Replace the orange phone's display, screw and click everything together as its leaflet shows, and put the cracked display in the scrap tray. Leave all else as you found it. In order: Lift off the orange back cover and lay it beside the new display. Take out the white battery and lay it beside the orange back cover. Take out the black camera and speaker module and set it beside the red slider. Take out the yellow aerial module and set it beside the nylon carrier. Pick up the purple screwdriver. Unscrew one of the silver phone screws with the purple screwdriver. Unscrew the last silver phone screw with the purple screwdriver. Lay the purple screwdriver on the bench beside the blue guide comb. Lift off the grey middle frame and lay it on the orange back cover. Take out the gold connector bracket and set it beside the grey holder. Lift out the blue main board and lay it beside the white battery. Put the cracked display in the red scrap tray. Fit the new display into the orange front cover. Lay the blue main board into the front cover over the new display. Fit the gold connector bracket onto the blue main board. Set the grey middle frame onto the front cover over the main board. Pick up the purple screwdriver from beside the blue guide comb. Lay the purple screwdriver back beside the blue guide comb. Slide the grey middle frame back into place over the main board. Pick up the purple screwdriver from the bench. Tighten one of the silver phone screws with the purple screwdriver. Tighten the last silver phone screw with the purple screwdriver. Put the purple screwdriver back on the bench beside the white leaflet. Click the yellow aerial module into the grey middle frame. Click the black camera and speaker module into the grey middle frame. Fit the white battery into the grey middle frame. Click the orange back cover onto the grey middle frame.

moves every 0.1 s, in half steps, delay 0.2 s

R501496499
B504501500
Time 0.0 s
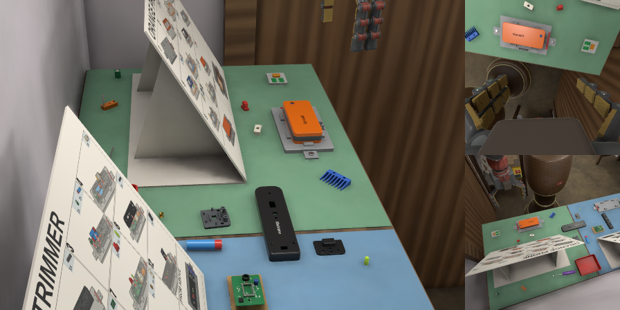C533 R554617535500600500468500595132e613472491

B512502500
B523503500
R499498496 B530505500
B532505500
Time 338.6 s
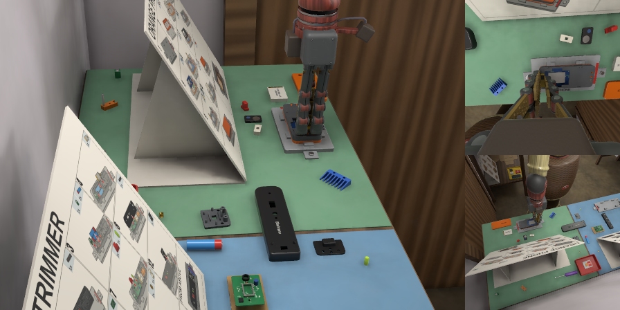C533 R536643502500600500491500600008e585484477

R503504500
R501504499
R501502499
R503500500
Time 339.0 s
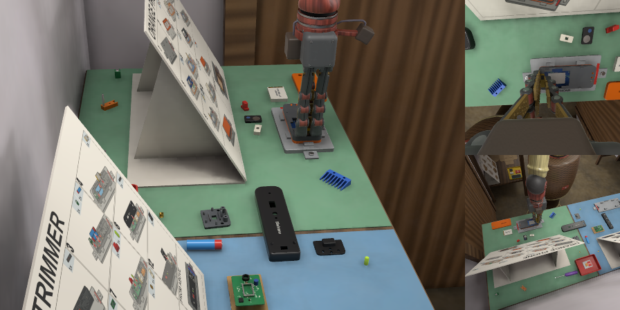C533 R536644502500600500491500600008e585485478

hold
hold
R503506500
R501510499
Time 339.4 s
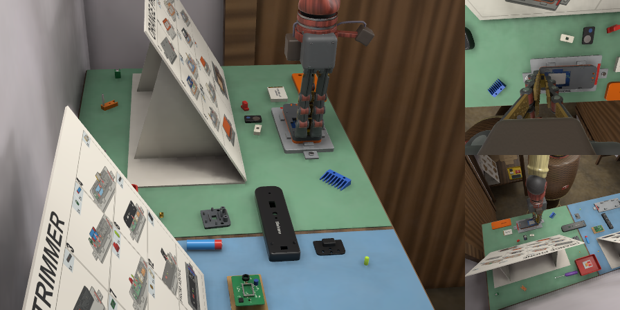C533 R536645502500600500491500600008e584485478

R503516500
R503518500
R503518500
hold
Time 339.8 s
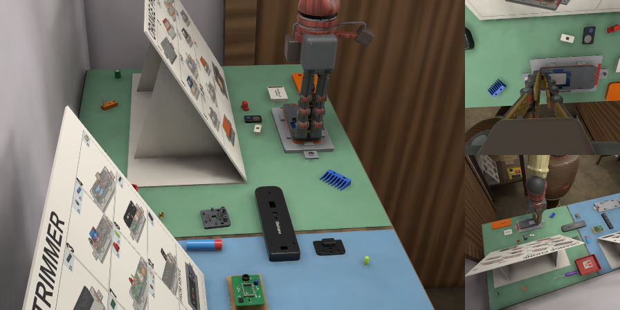C533 R536645502500600500491500600008e584486478

R503518500
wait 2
R503508500
R503502500499500501510
R503500500499500501506
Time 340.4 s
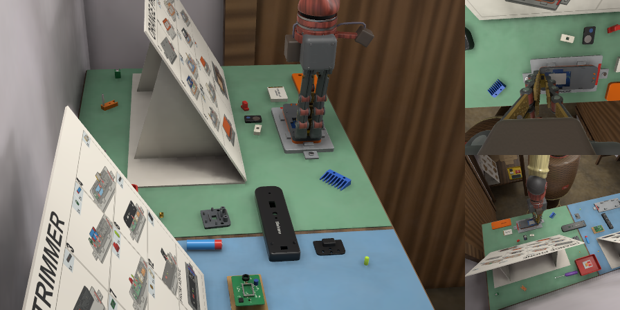C533 R536645502500600500491500600008e584486478

hold
hold
hold
hold
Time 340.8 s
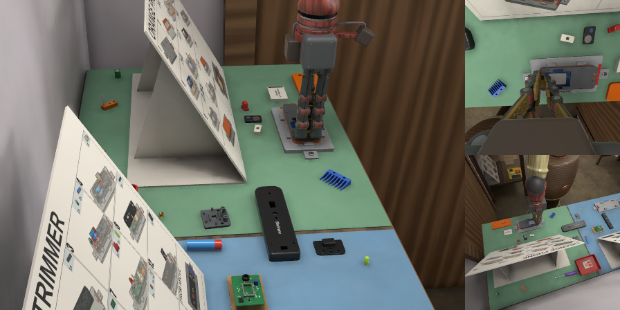C533 R536645502500600500491500600009e584486478

hold
hold
R503486497
R501472499500496500524
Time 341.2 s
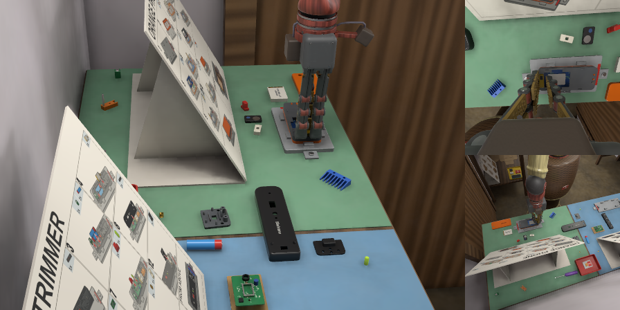C533 R536645502500600500491500600014e584486478

R491460511500476500500
R480460525500452500500
R465472539500432500500
R458488543500420500500
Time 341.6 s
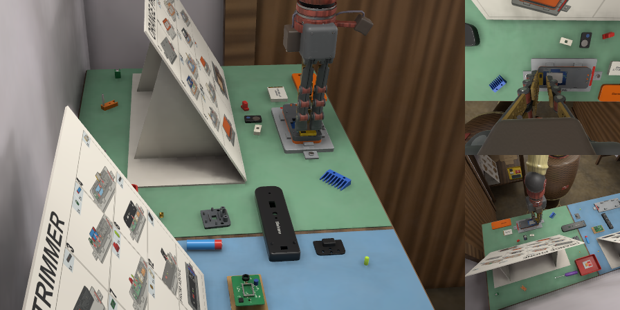C533 R534639504500600500475500597021e587483478

R457498547500412500500
R457498547501410501500
R458496546501412501500
R460496545500412503500
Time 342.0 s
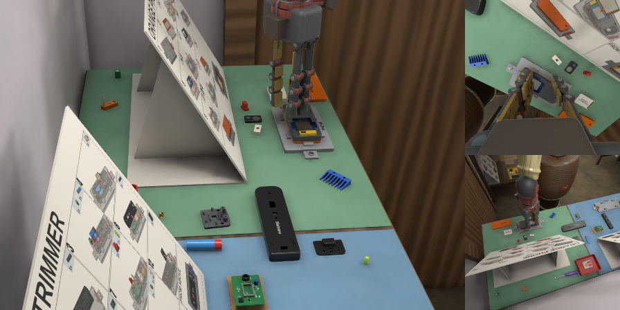C533 R525638514500600500425501566038e582487482

R458496546500412503500
R461502543501414501500
R468516533501432501500
R480534522501454501500
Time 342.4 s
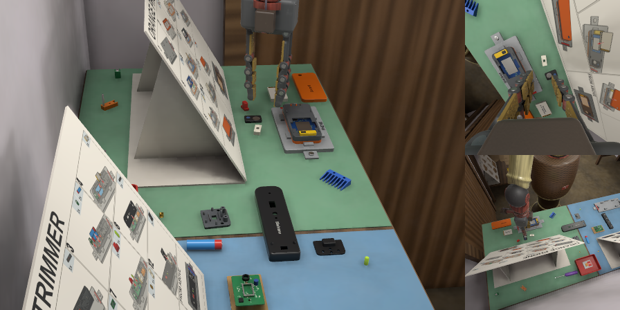C533 R516638523500600500401500511038e578491487

R491532511501478501500
R497518503
R501502499
hold
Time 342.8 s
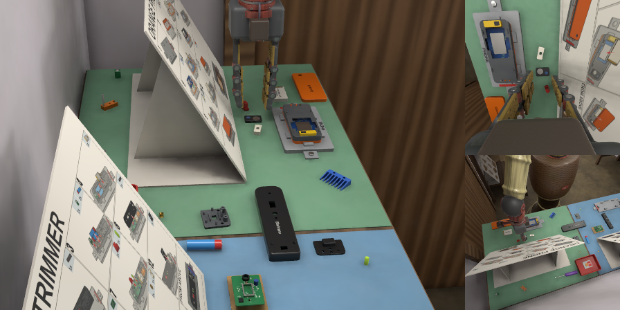C533 R513644527500600500401500489038e574497490

hold
hold
R503510500500502500500
R503522500500504500500
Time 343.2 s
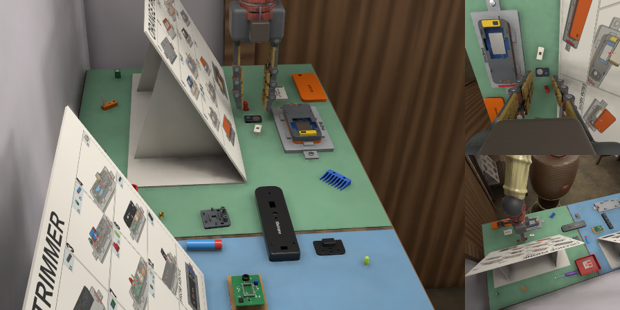C533 R513644526500600500401500490038e574497490

R504526499499504499500
R503518497
R501510499
R503506497
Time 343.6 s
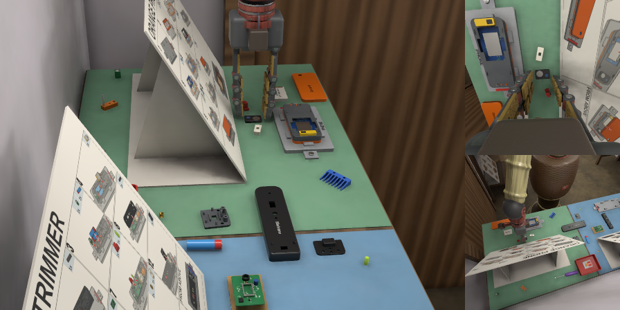C533 R513649527501600500400500492038e572500491

hold
hold
hold
R501498499500500500485
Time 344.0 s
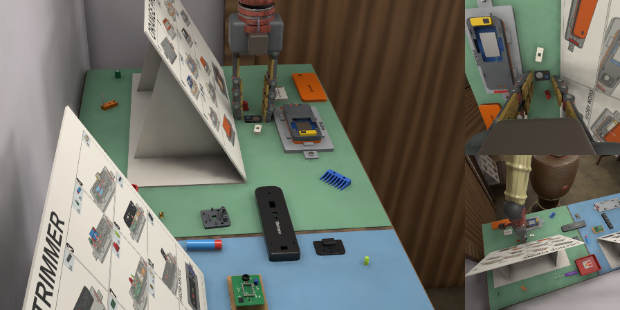C533 R513650526500600500400500492038e572501492

hold
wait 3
R504498499
hold
hold
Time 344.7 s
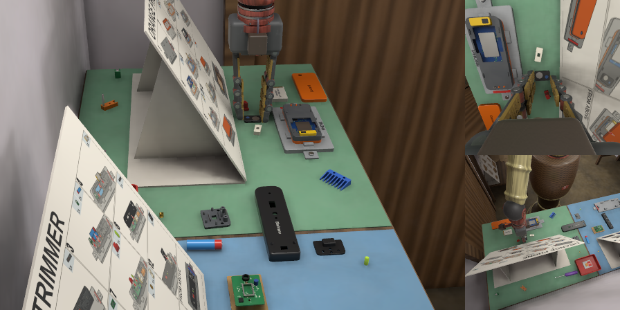C533 R513650526500600500400500492031e572501491

hold
R504498499500500500490
hold
hold
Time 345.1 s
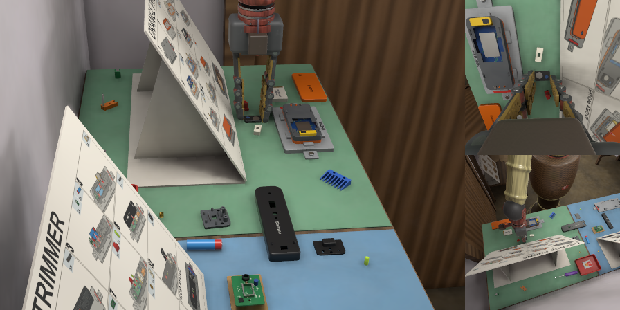C533 R513650526500600500400500492031e572501492

hold
hold
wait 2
R506454500
R516414502
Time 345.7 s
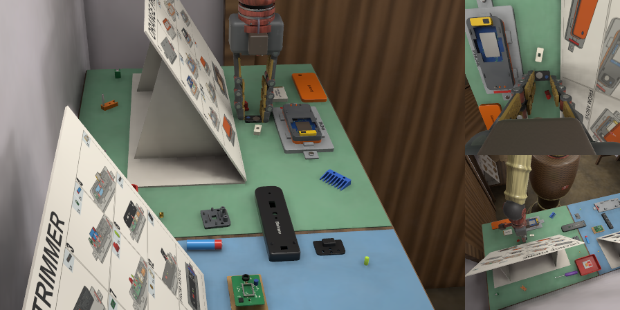C533 R513650526500600500400500492031e572501492

R549416508
R590462510500498500500
R599504513
R582518513500496500500
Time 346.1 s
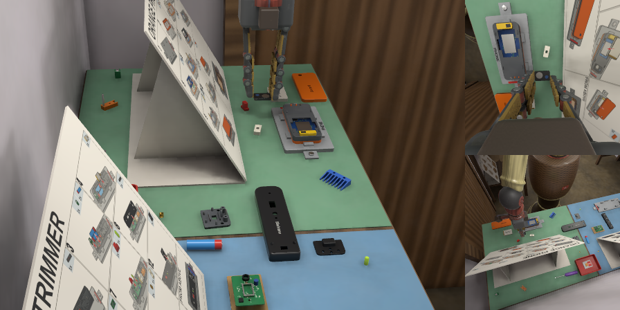C533 R523638527499600500400499491031e581490490

R548520507500498497500
R518512502
hold
hold
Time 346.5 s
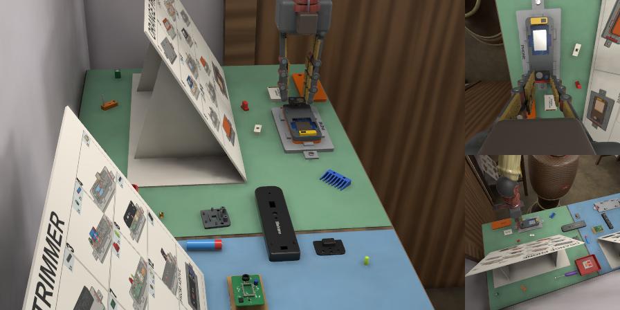C533 R534642529499600500400499490031e585489492

hold
hold
hold
R503500497
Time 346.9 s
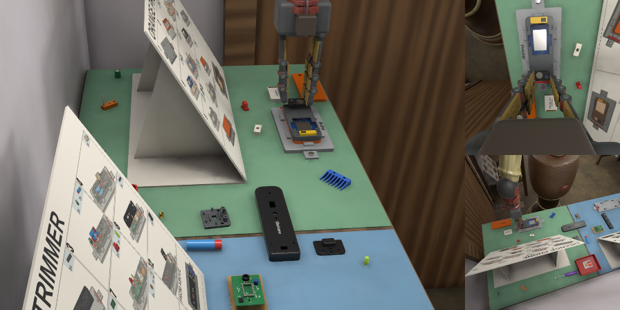C533 R534642529500600500400500490031e585490492

R503504497
R504506499
R503504500
R503502500
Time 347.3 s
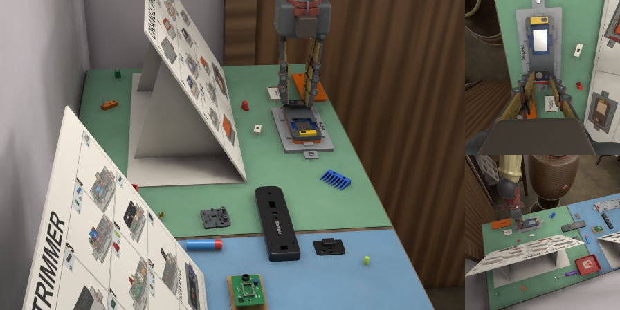C533 R534643529500600500400500490031e585490492

R501502499
hold
hold
R503506497
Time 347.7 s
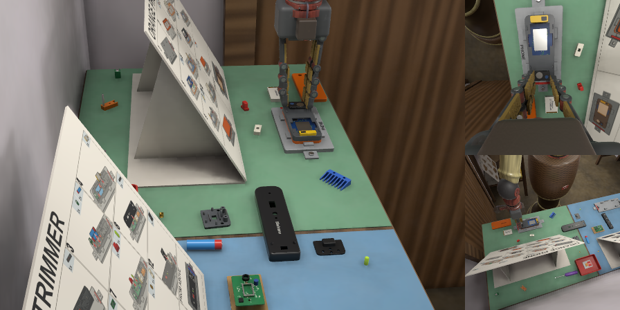C533 R534644529500600500400500490031e584491492

R503510497
R503516497
R503520497
hold
R503518497
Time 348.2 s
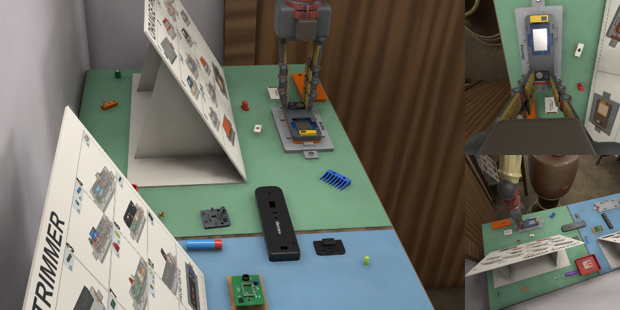C533 R534644529500600500400500490031e584491493

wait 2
R503510497
R503502497501500501510
R503500497501500501507
hold
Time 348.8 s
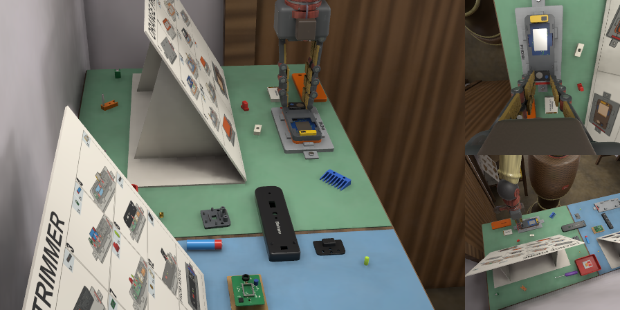C533 R534644529500600500401500490031e584491493

hold
hold
hold
R504500499
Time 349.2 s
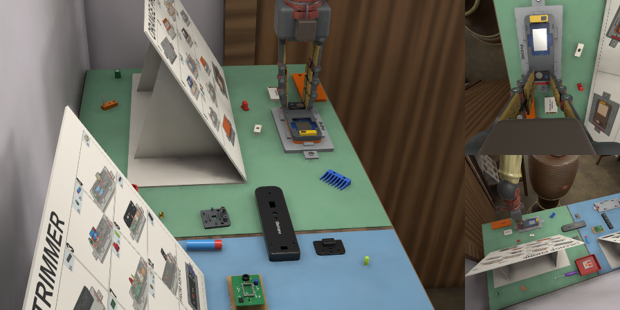C533 R534645529500600500401500490037e584491492

hold
hold
R504486499
R503472503500500500504
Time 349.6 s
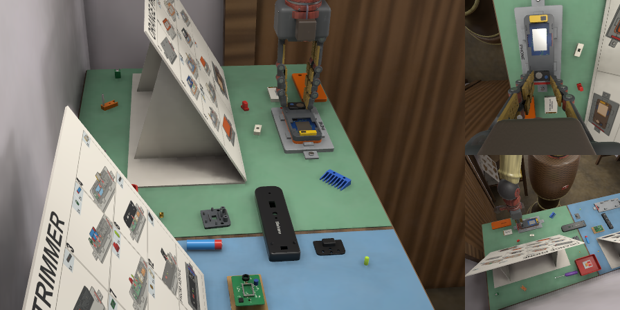C533 R534645529500600500401500490037e584491492

R494462528
R482464556
R473478582
R471494589
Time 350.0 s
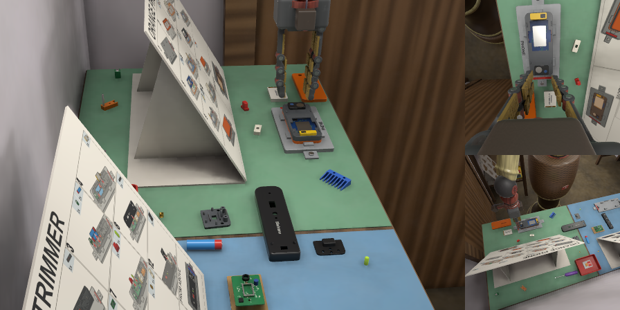C533 R532639535500600500401500490038e586489494

R476516576
R483528555
R492526527
R498514507
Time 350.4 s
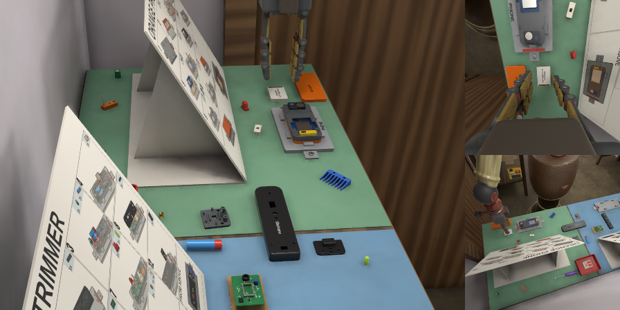C533 R527642551500600499401500490042e582497502

R503502497
hold
hold
hold
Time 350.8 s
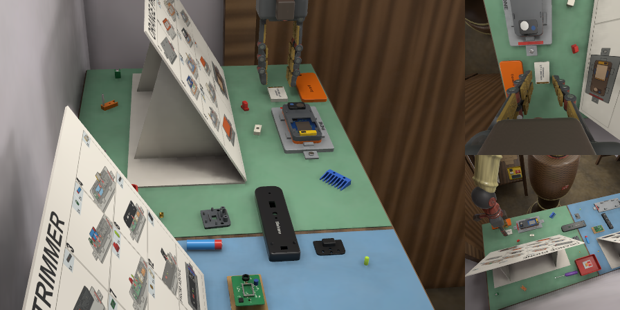C533 R526644552500600500401500490042e581499503

R503510500
R503522500
R503526500
R500518500
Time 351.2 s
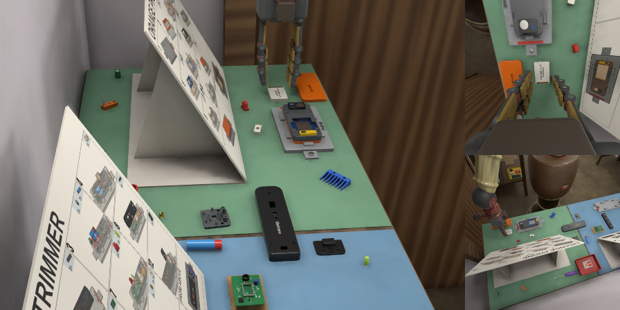C533 R527646552500600500401500490042e581500504

R501508499
R503504497
hold
R503498500
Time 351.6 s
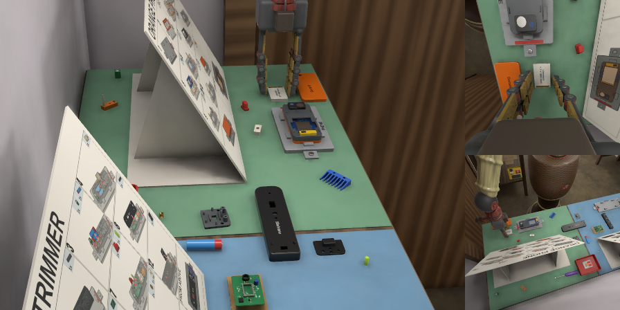C533 R526649552500600500401500490042e580502505

R503498500500500500486
hold
hold
hold
hold
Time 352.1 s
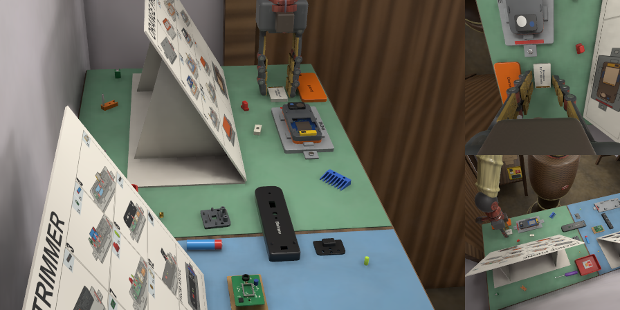C533 R527650552500600500401500490040e580503505

hold
hold
R501496499500500500493
hold
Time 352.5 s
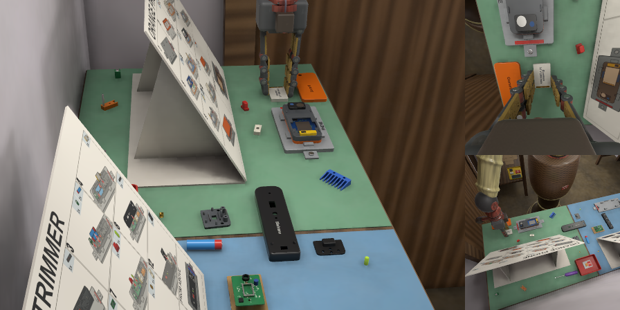C533 R527650552500600500401500490033e580503505

hold
hold
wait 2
R504454496
R506418486
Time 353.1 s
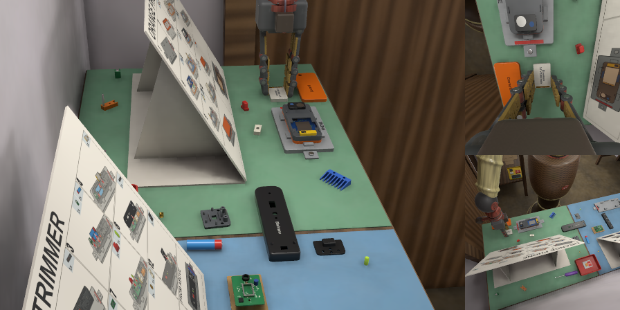C533 R526650552500600500401500490033e579503505

R512422455
R523462417
R527490396
R526494394
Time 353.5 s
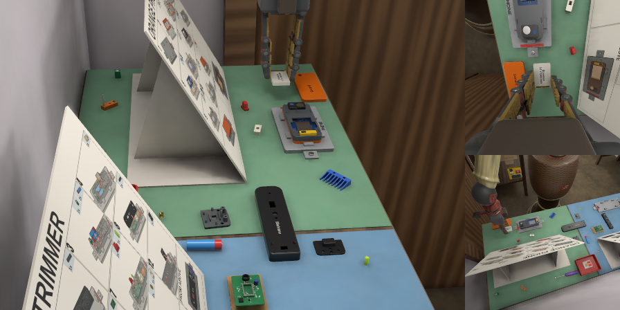C533 R528638546500600500401500490033e584492497

R527498393
R526498397
R524508410
R521520427
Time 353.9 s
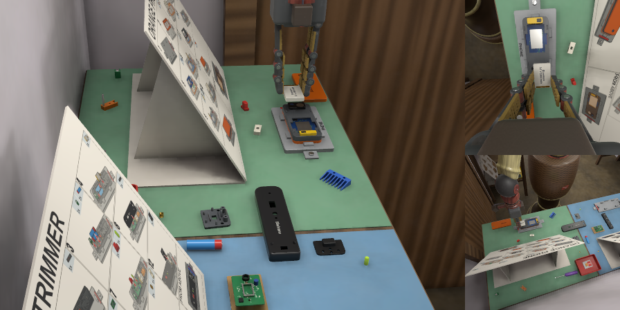C533 R533638525500600501401500490033e587486486

R514520456
R506512483
hold
hold
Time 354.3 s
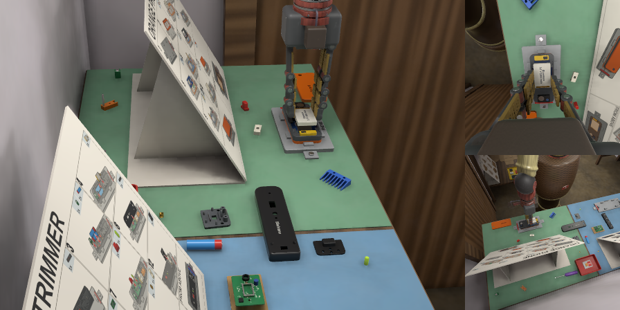C533 R536642512500600500401500490033e586486483

hold
hold
R501496499
R500498500503500506500
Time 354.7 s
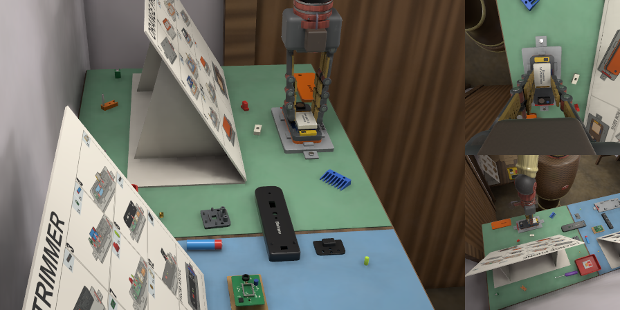C533 R536642512500600500401500490033e586486483

R501502501507500516500
R504504501508500517500
R504502501
R503500497
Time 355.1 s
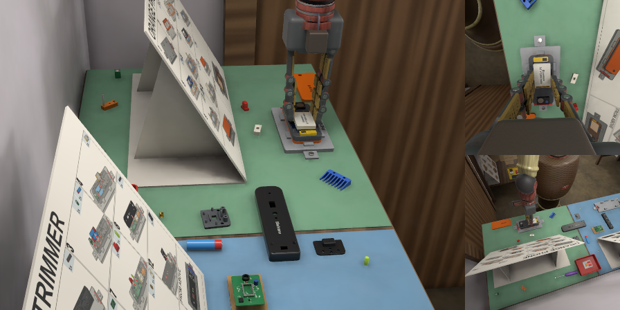C533 R535643512494600503401494490033e588485482

R506500494
R507500493499500499500
R506500497496500493500
R503500500495500489500
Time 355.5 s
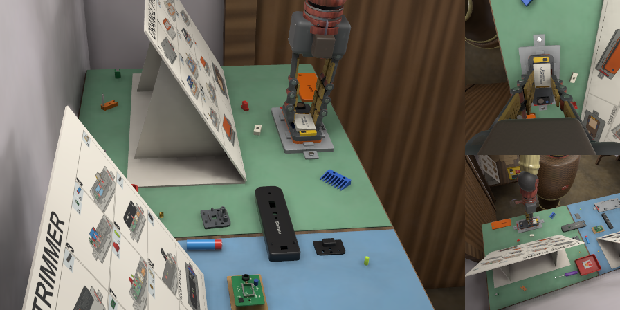C533 R536644512492600504401492490033e588485482

R500502500493498487500
R500502500497498491500
R500502500499500496500
hold
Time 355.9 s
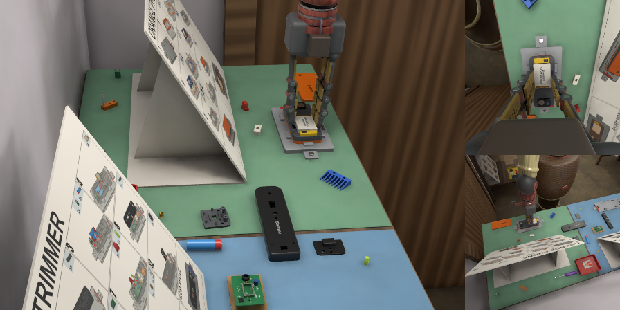C533 R536644512499600500401499489033e585487483

R501502499
hold
hold
hold
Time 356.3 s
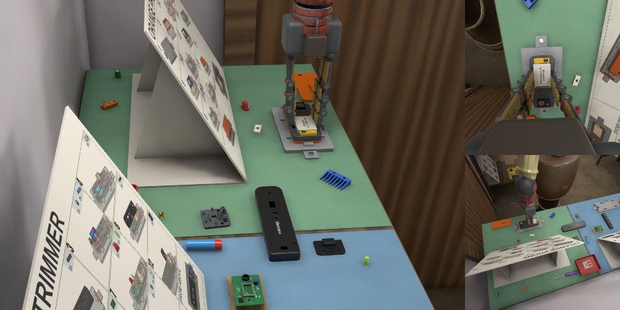C533 R536644512500600500401500489033e585487483

R500500500
R500498503
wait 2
R500500500
R499500499
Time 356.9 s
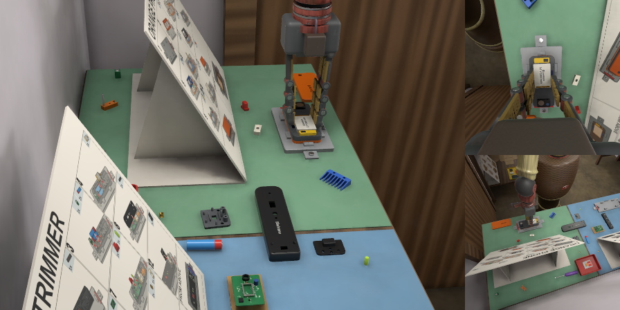C533 R536644512500600499401500489033e584487484

R499498496
R501498496
hold
R506498497
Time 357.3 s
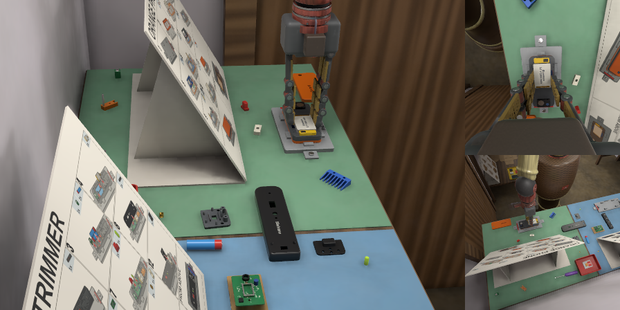C533 R535644512500600500401500490033e584487483

R507498499
R506498500
R504500501
R503500503
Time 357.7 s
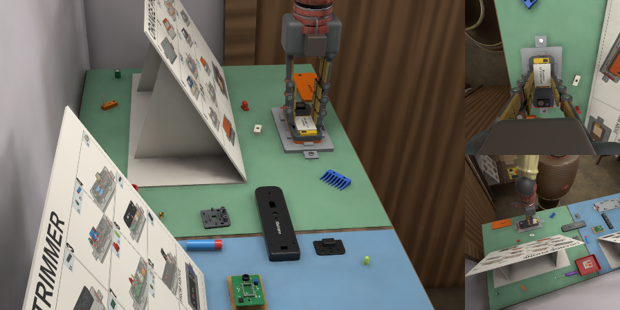C533 R536644512500600500401500490033e585487483

R500498503
hold
R501500499
R501502499
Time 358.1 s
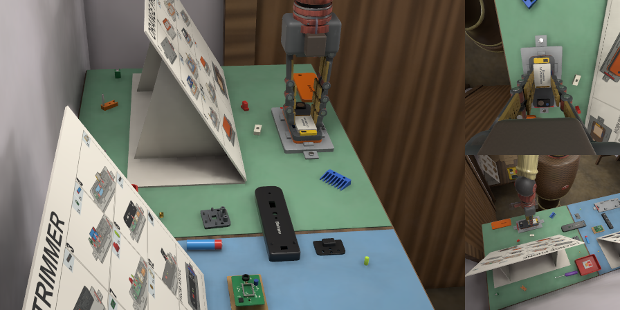C533 R536644512500600500401500490033e585487484

R501504499
hold
hold
R501492499
R501480499
